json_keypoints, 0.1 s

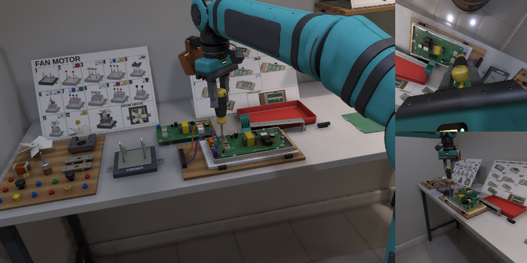R 561 278 216, -1 -3 -100, -75 66 -1, 31. Camera -210 266 566, 86 9 -50, 5 -100 -8
{"arm": {"points": [562.6, 280.7, 336.2, 580.5, 260.8, 216.5, 542.2, 294.3, 216.0]}}

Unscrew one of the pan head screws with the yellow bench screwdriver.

{"arm": {"points": [560.0, 280.6, 334.9, 569.7, 275.9, 214.9, 549.6, 278.2, 214.9]}}
